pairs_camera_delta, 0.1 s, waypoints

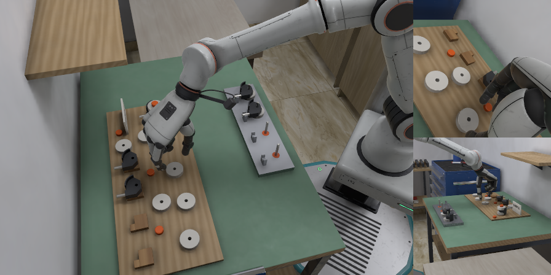R -91 56 938, 2 63 78, -77 51 -39, 35, tips 22 28 176, 22 106 178, 9 62 106, -14 57 94, -30 55 84. Base. Camera 827, -1 -64 -77

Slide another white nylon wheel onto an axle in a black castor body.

position x=-4 y=+20 z=+14 rotation rx=-0.5 ry=-1.3 rz=-0.9 grip=+1 thumb thumb_x=+0 thumb_y=+0 thumb_z=+0 index index_x=+0 index_y=+0 index_z=+0 middle middle_x=+0 middle_y=+0 middle_z=+0 ring ring_x=+0 ring_y=+0 ring_z=+0 little little_x=+0 little_y=+0 little_z=+0 | base forward=+0 left=+0 turn_left=+0.0
